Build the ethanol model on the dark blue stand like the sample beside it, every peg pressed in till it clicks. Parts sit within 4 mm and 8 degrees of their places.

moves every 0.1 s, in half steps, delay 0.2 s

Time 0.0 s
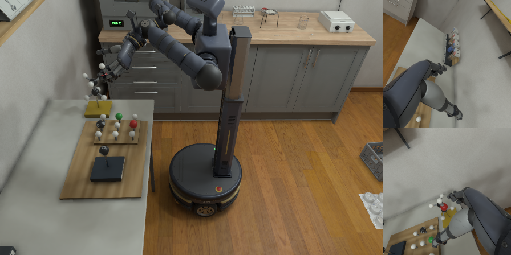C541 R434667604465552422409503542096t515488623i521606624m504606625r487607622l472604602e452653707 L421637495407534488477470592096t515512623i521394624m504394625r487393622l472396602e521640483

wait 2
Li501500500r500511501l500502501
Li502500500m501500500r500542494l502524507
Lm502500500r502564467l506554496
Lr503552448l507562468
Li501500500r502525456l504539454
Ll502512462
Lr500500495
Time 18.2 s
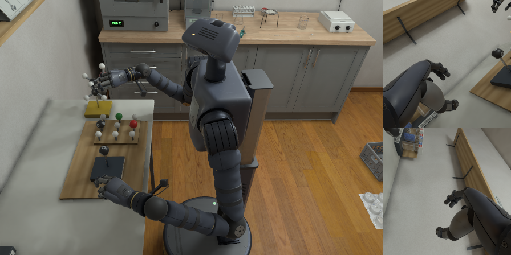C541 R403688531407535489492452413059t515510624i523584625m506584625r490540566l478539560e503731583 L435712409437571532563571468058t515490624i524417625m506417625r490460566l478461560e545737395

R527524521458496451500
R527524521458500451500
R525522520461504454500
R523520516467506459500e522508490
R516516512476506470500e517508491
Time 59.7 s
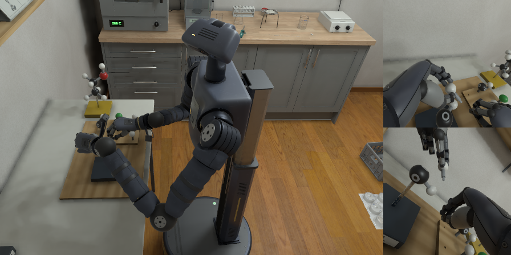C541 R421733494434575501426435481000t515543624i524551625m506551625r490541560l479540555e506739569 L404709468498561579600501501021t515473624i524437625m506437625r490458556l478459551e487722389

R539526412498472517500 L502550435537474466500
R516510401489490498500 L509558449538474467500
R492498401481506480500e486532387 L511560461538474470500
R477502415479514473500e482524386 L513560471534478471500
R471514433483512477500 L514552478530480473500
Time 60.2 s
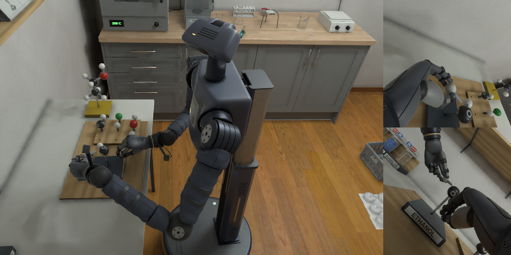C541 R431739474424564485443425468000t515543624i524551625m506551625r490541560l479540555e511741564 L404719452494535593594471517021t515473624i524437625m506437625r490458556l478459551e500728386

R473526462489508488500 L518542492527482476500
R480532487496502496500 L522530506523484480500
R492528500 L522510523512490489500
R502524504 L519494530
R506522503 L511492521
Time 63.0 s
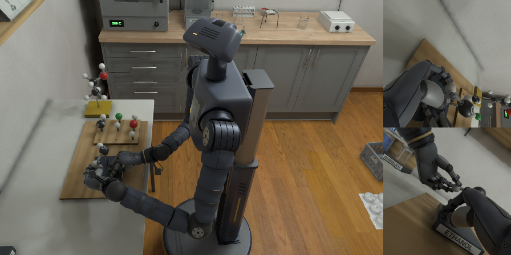C541 R426748459433572482431430483000t515552621i526552626m507555626r490542559l478540554e509745545 L410730453481507598579443520021t515473624i524437625m506437625r490458556l478459551e515736392

L499500504
hold
hold
hold
Rr500499502l501500501 L499500501t502479494i498512496m500509497r500499500
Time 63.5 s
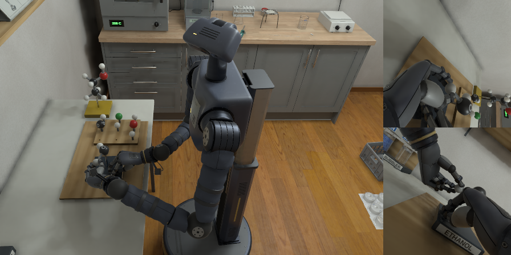C541 R426748459433572482431430483000t515552621i526552626m507555626r490542559l478540554e509745545 L411729455481508598579443520021t515473624i524437625m506437625r490458556l478459551e515736393

Rl501500502 L500498506t504466486i497519493m499516493r500499501l500499501
Rr500499503 L502496510t505461482i496521491m499518491r500499500l500499500
Rl500500502 L506494514t505461482i496522491m499520491
L509492519t506463483i496523491
L512488522i497524490m501521490r500500499
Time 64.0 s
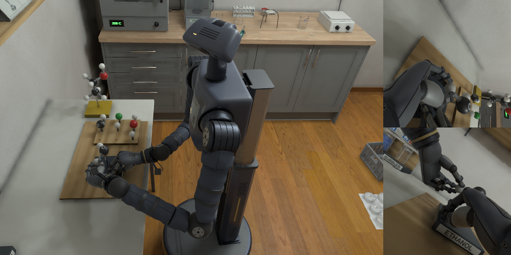C541 R426748459433572482430430483000t515552621i526552626m507556626r490541562l479540556e509745545 L412728455480508598579443521018t515470623i523437625m504436625r490457557l478458552e515736393

L514488523t505466484i496526489m501523489
L515486525t504466484i496524491m500522490
L514484523t503468484i494523491
L511490521t504472486i493521492m502524490
L505496515t505475487m502525490
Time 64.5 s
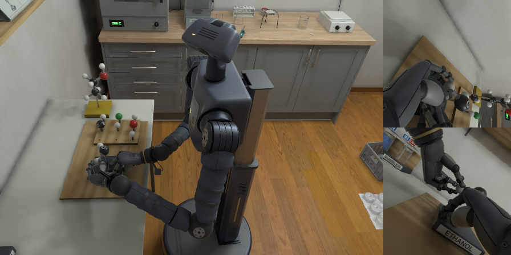C541 R426748459433572482430430483000t515552621i525552626m507556626r490541562l478540556e509745545 L413727456478509597579443523015t514463622i528436626m503431626r490457556l478458551e516737394

R496522499 L500500506t505474487
R497510500 L497502500t505473486i493523491
R497494500 L496504496t505472486
R497482500 L494506495
R499476501t500499500i498496498r500500501 L495506493t505470485i495520493m503521491
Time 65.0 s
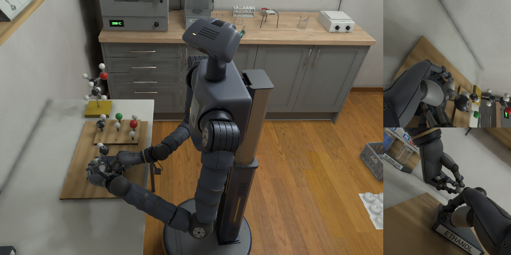C541 R425747459433572482430431482000t515550622i525551626m507555626r490541562l478540556e509745545 L413727455480508598579443521015t514464622i526437626m503432626r490457556l478458551e516736393

R500482500l501499501 L498506493t505470486i496517494m503519492
Lt504472487i496515494m502518492
Rt501503499m500495498 L497504494t503475489i496514495m500517493
Rt502505499i498497499 Lt503478491i496512496m500515494
Rt502505498m499494497r500500499l500500499 Lt503479492i497510497m501513495
Rm499495497 Lt502480492i497509497
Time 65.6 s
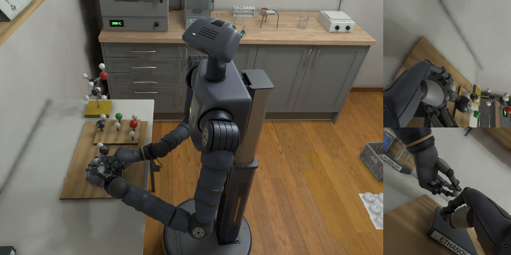C541 R425744459434573483429432482000t514546623i524549625m507552626r490541563l479539557e508745543 L412728455481507598579443520015t515467623i526439626m505434626r490457556l478458551e516736393

Rt501499500i500499499m499497498r500500497l500500498 Li497508497m501512495
Ri500499500m500498499l500501498 Lt502479492
Rt500499500 Lt501487495i499504498m500508497
Lt500497499i501500500m500502499
Ri501500500 Lt499504501i501497501m500498500
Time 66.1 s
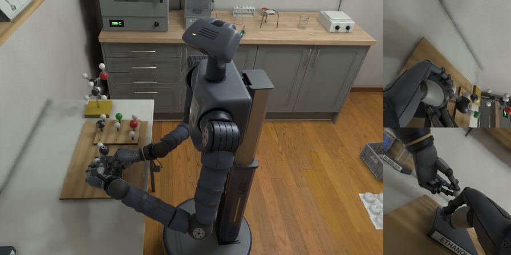C541 R425744459434573483429432482000t514546623i524549625m506552626r490541561l479540555e508745543 L412728454480507598579443520010t515464622i524442625m506436626r490457556l478458551e516736392

Rm499499499 Lt499506501i501495501m499496500
Rt500499500 Lt499506501i501494501m499495501
Lt499507501i500494501m500495501
Lt500515501i500486500m500489500r500500503l501502502
Lt500525501i499480500m501483499r500501504l500501503
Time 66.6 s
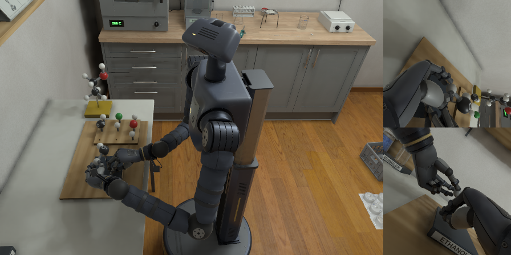C541 R425744459434573483429432482000t514546622i525550626m505553626r490541560l479540555e508745543 L412728454481507598579442520020t515469623i525437625m505432626r490457556l478458551e516736392

Lt500519501m500487499r500502507l501502506
Lt500509500
Lm500499500r500500503l500500503
Li499500500r500500502l500500502
L500500497r500500502
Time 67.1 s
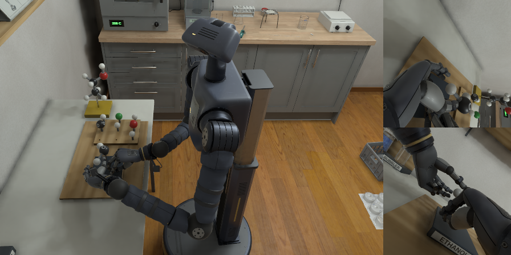C541 R425744459434573483429432482000t514545622i525549625m505552626r490541560l479540555e508745543 L412728454481507598579442520060t515491624i524416626m506416626r490459563l478460558e516736393

L503498481
R501498501 L505494467499500501500l501500501
R510484504e497500503 L502478477492506509500r500501501
R520468507 L494460500485512516500
R527456527490492502500 L486448530480516522500
R531450549479482505500 L480444555477518528500
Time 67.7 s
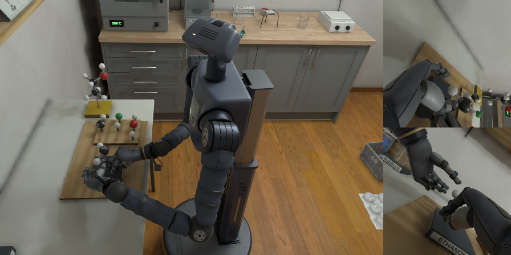C541 R427741459434573483429432482000t514545622i525549625m505552626r490541560l479540555e508745544 L412725450483511598582447520059t515491624i523416626m506416626r490460566l479461559e516734389

R532450569469474507500 L482448570476522535500
R531452579464468507500 L490454574475524542500
R530454581462466509500e522440649 L499466569477524549500
R527456578462468509500 L506476562480524552500
R519458574466470507500 L511486553483524552500
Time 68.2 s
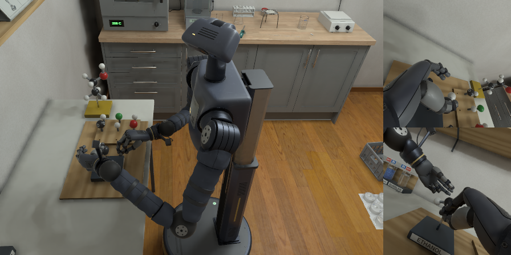C541 R435728474438562452437424485000t514545622i525549625m505552626r490541560l479540555e512739568 L409712466496529596597480510059t515491624i523416626m506416626r490460566l479461559e501731390

R513458569472470507500 L515492549487522550500
R508460566476472505500 L517498547487522550500
R503466568480476504500 L518502549487522550500
R495464577483480504500e576518440 L520508550484524550500
R483452590485478505500e523506478 L520512558481524553500
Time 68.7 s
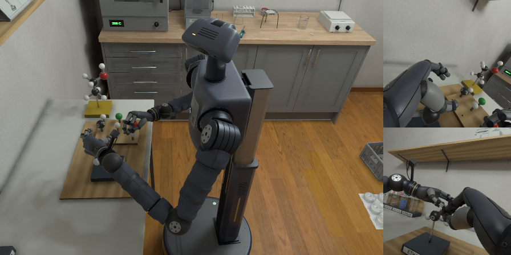C541 R439716493452541423445417490000t514545622i525549625m505552626r490541560l479540555e529726588 L412710480499543590595528488059t515491624i523416626m506416626r490460566l479461559e497730393

R471446603490478505500e477488528 L516518566479522553500
R460446610501480501500e454470563 L515524573477520552500
R457460601515486495500 L515530579476520548500
R457482583533494487500 L514534580474518547500
R461500561544500484500 L511540583474514544500
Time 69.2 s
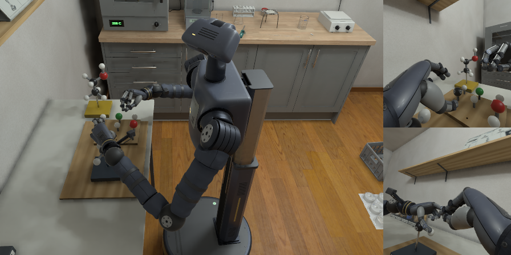C541 R433703519468536413448416484000t514545622i525549625m505552626r490541560l479540555e533725589 L417716497493558581567563462059t515491624i523416626m506416626r490460566l479461559e492729396

R465512544549506482500 L510546584474512541500
R472516531543506485500 L507548582475510537500
R481512518531504490500 L505552575479508532500
R488508511518502495500 L503552559484506523500
R494504503510502498500 L498546536492504512500
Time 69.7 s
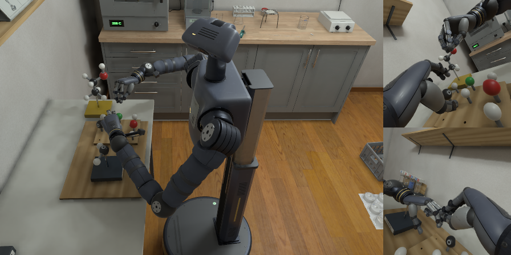C541 R424706533475570434437436456000t514545622i525549625m505552626r490541560l479540555e520694615 L419728519478571567535570438059t515491624i523416626m506416626r490460566l479461559e484729408

L495534517
R501500499500500500500 L497516506
hold
hold
hold
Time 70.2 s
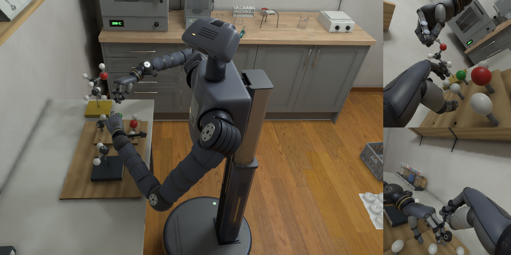C541 R423706534475575438436440453000t514545622i525549625m505552626r490541560l479540555e516686618 L418737526473572564528569434059t515491624i523416626m506416626r490460566l479461559e481728415

hold
L501498499
L504498501
L504498501
hold
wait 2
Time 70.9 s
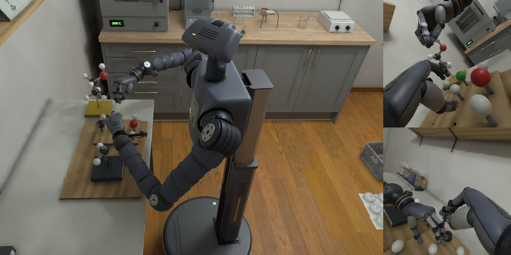C541 R423706534475575438436440453000t514545622i525549625m505552626r490541560l479540555e516686618 L418737527473572564528569434059t515491624i523416626m506416626r490460566l479461559e482729415

L496512510t500490501i500508500m500509500
L493524520t500487501i500512500m500512500
L494520519t500488501i500511500m500512500
L496510513t500490500i500513500m500513500
Lt500490500i500513500m500513500
L500500500500500503500t500497499i500502499m500501499
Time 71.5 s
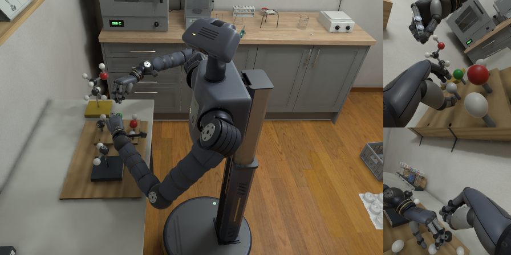C541 R423706534475575438436440453000t514545622i525549625m505552626r490541560l479540555e516686618 L417740530473572564528569434038t515479625i523427626m506427626r490460566l479461559e480728417

Lt501494499i500502499m500502499r500500499l500500499
L501502499500500500500t501490497i499503499m500503498r500500497l500500497
L500500500t501489497i499506499m500506498
L500496500r500500497
L499480499t500490498i499507498m500507498r500500497l501499498
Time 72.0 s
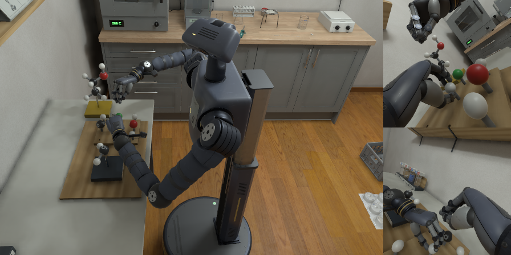C541 R423706534475575438436440453000t514545622i525549625m505552626r490541560l479540555e516686618 L417741530473572564528570434023t515472624i524435625m506434625r490460565l479461558e480728418

L501464496499500501500t500494499i500505499m500505499l501499498
L506454484494498513500m500504499r500500497l501499498
L510454468487498526500t500492498i500503499r500500497l500500498
L515472451481496539500l500500498
R500500497 L520494440476496551500
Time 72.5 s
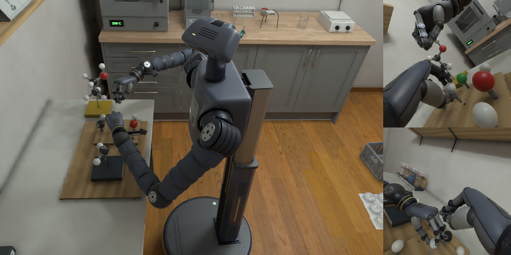C541 R423706534475575438436440453000t514545622i525549625m505552626r490541560l479540555e516686618 L417734529470572562525569432022t515473624i524436625m506435625r490460561l479460555e481729417

R501506490497504503500 L522506434473498554500i499504499r500499498l500499498
R502514483492510506500 L523508432473500554500t501491498m500504498
R504526471486516509500 L526508432473504551500
R504534460482522514500 L532506432471508550500r500499499l500499499
R504544445479526514500m501498499 L533504430468510547500m500505499
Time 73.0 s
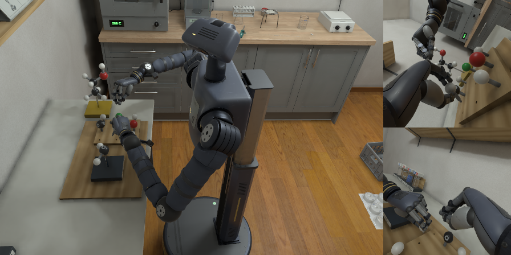C541 R423708532472572437435437457000t514545622i525549625m505552626r490541560l479540555e517688617 L421731512437563546498557418022t515472624i524436625m506435625r490459557l478459552e489731404

R504550430478526512500 L536504433470512545500t501490497i499505498m500505498r499498499
R502548421483520507500 L535504437472516542500t501489497
R502544418490514499500e441540479 L533504443474516538500
R500546416503502494500e423524484 L530504446474518541500
R500548414517488493500e403510485 L533508446473520545500r500499500
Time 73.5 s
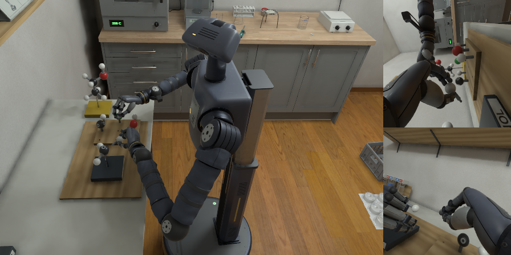C541 R423719516451556434436425483000t514545622i525549625m506552626r490541560l479540555e517705609 L430732494418542538470526408021t515472624i524436625m506435625r490458556l478458551e495722382

R500544422530476497500m499499500 L531508445473522548500
R501538436537468501500 L530508449474524547500
R503534449540462504500t500499500e399456495 L525506455474522544500
R502534456541460505500m500499499e405454489 L521506459477520541500
R501536460537464507500t501500500e411458482 L509502463481518536500
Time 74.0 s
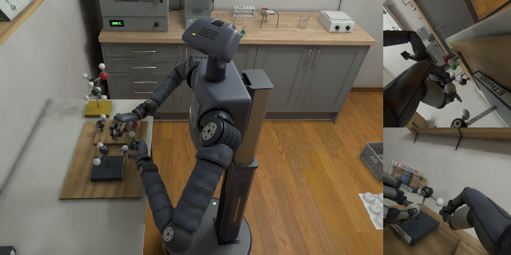C541 R423730495460568439438431463000t514545622i525549625m505552626r490541560l479540555e491705606 L439732479413516547451485414021t515472624i524436625m506435625r490457556l478458551e498706364

R495540463529472507500 L497498465482516532500
R491540468519484503500 L483494474487510523500
R492536476 L468488487
R495530490 L470490497
R501524501 L486494501
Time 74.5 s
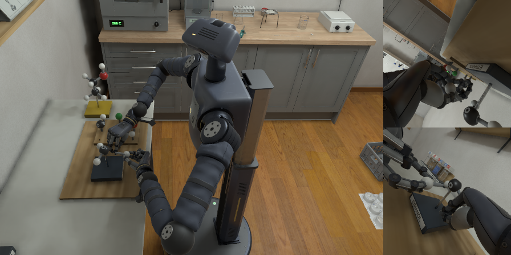C541 R423741484470583452457444430000t514545622i525549625m505552626r490541560l479540555e470698600 L440732470419499558449454427021t515472624i524436625m506435625r490457556l478458551e498693357

R504524504m500498499
R503526503
R500532500t501502499i499498499m500496498
R499540499t501499500i498495498r500501500
R499542499503500497500t501499501m501495498
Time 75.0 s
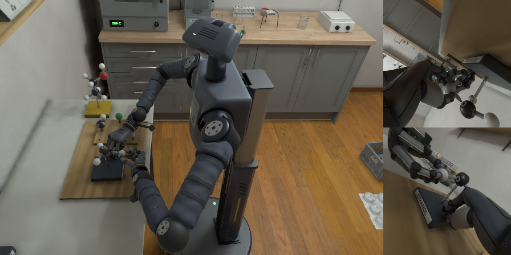C541 R423747484470582452457443429000t514548621i525550626m505554626r490541560l479540555e472702598 L437730470419498559449453428021t515472624i524436625m506435625r490457556l478458551e495690357

R499542499
Rm501494499r499500499
Rt501499502
Rt501498502m500494499
Rt501499502i497494498m500492498
hold
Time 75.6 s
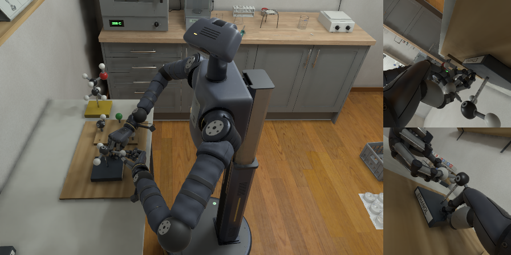C541 R423747484469581451459442430000t514550620i525551626m506556626r490541560l478540555e473704598 L437730470419498558449453428021t515472624i524436625m506435625r490457556l478458551e495690357

hold
hold
hold
L491502498
L488504495
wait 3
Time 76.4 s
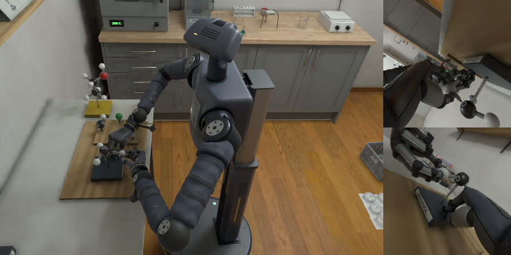C541 R423747484469581451459442430000t514551621i525552626m506556626r490541560l478540555e473704598 L436730470419498558449453428021t515472624i524436625m506435625r490457556l478458551e494690357

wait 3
L489504498501498501500
L484504499502496504500
L484502499
L486502498
L487500496
L486500495
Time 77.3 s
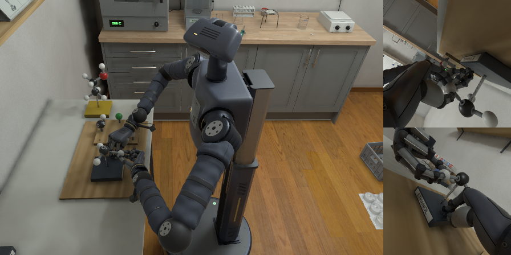C541 R423747484469581451459442430000t514551621i525551626m506556626r490541560l478540555e473704598 L435730470418496557451453427021t515472624i524436625m506435625r490457556l478458551e495692358

L484500497
L484500497
hold
hold
L494502497
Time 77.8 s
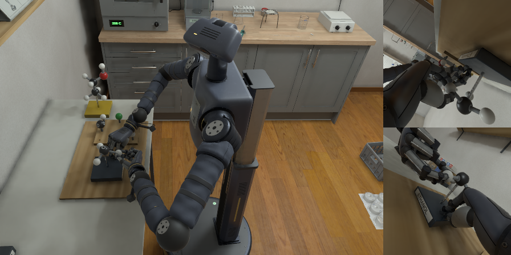C541 R423747484469581451459442430000t514551621i525551626m506556626r490541560l478540555e473704598 L433729470418496557451453427021t515472624i524436625m506435625r490457556l478458551e494691358

hold
Lt500486496i499507498m499508497
Rr500500501l501500501 L490502496t502473491i498513496m499514494r500501501l501501501
Rr500500502 L486500495t504462483i497519493m499520491
Rl500499502 L481498494t504462483i497520493
Rr500500502 L474494493m499521490r500499499
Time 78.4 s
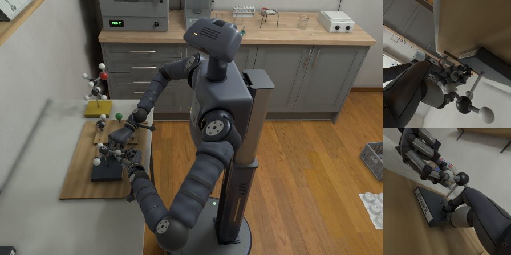C541 R423747484469581451459442430000t514551621i525551626m506556626r490541560l478540555e473704598 L432729470418496557451453427020t515471624i523436625m506436625r490457556l478458551e493691358

L468492490i497522492l500499499
L464490489t504466484i497523491
Rl501500500 L463488488t505465482i497523492m502520491
L461488486
hold
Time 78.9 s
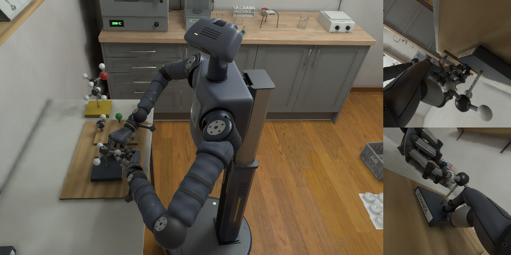C541 R423747484468581451459442430000t514552621i525552626m506556626r490541563l478539557e473704598 L431729469419497558450453427017t515466623i523432626m502434625r490457556l478458551e492688358

hold
L473496494
R498538496 L483500495
R498522496 L488502495
R498502496 L494504497
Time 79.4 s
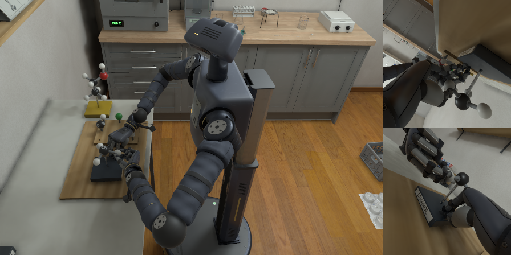C541 R423747484468581451459442430000t514552621i525552626m506556626r490541563l479539557e473704597 L431728468419498559449453428017t516462622i524429626m502432626r490457556l478458551e491686358

R498486496 L497506497
R499476499 L500506497
R500478500t502500500i499498499m500495497 L500504497i497524492
hold
Rt502501500
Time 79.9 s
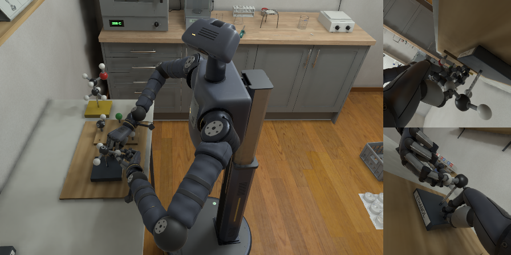C541 R423744484471583452457444429000t514548622i524549625m506553627r490541563l479539557e470699599 L432729468418496558451453427016t515465622i524432626m502434626r490457556l478458551e493689358

Rt502503500i499498499m500494497 Lt505466482i496522492
Rt502503499
Rt502504499i499497499
Rt502500500i499499499m499495497r500500498l500501498
Rt502496501i500501500m499497499r500500499l500501499
hold
Rt502497500i501501500r500500501l501500501
hold
Rt501498500
R500498500i501502501m499499499 Lt504474488i498517495m502516493
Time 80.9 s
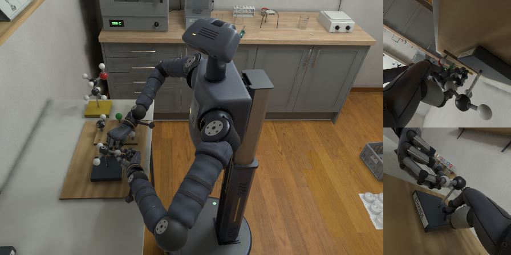C541 R423743484471583452457444429000t514546622i524548625m506553627r490541562l479540556e470699599 L432729468418496557451453427016t515465623i524432626m502434626r490457556l478458551e493689358

R505484507t501488502i503511503m500508501 Lt501491497i499506499m501505498
R508472515499502501500t500469503i505529504m500524501r500500502l500500502 L501504496t500501500i500499500m500499500
R512466522495516506500t500458502i503537502m500533501l500499503 L512504487t500502500i499498500m500498500
R515468525491530513500t500467500i500530500m500530499r500500502e562536515 L524502479501498499500t500503500i500497500m500497500
R514478523487544520500i497521497m500518498r500500502e575562500 L534492477510492495500t500505500i500495500m499496500
R511484521483552525500i497513496r500499501e580582480 L536482478519486491500t500514501i500491499m501490500r500502503l500502503
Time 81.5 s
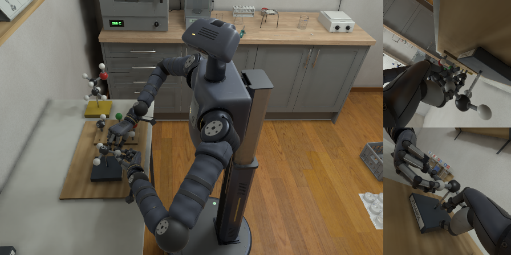C541 R424738487467582452455442432036t514520625i528570629m505573628r490541564l479540558e474698602 L433729467418497557451453427019t515466623i524431626m502432626r490457556l478458551e495689357

R509488519481556524500i498507497r500499501e578588465 L522476485528478484500t500513501i500495499m503494499r500503504l500501503
R507492519483556522500i499503498e570584453 L505468494534474480500t500510501r500501505l501502506
R504492522484558518500t501500500e564580442 L494464497537470474500m503500500r500501503l500501503
R504492528482562511500t501501500i499499499m501499499e557578431 L487460496539468468500
R505490534482566505500e551574420 L480460490536468463500t500501500m501500500r500500502l501501503e563582546
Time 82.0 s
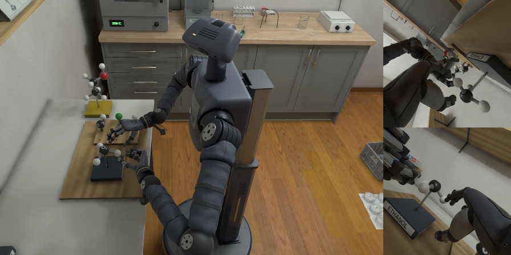C541 R426733493433565465444424466074t514502624i525591626m505591626r490540566l479539559e493718597 L439724462410497543459474413041t515480624i524424625m505424625r490459560l478459554e513699355

R502488537483566498500 L475462483532470459500r500500502l501501503e546572550
R498488538483564492500 L468466479530472455500i500501500r500500502e521556546
R494488540481562488500 L461470475529474450500r500500502e492540539
R488488540482562487500 L459472474527480449500r500500502l500500501e472522526
R481488542487562485500 L462474474530486449500r500500502e461506510
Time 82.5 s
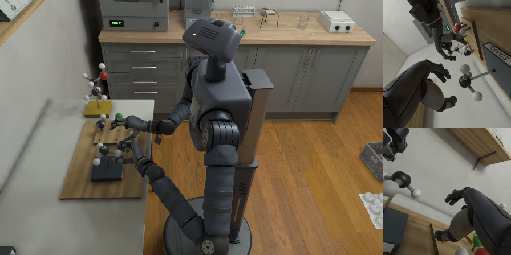C541 R426729504421561499440421514072t515503624i524590625m506590625r490540566l479539559e506735576 L433715458404521519484515402043t515482624i524424625m506424625r490460563l479461559e525718366

R468490538492560482500 L463478472534490450500
R452492538496558480500 L465480473537492450500
R432496533502552480500 L466484475539494451500
R415500528507544480500 L468486476539498454500
R414508527510536480500e411478441 L472490477538498458500e481488494
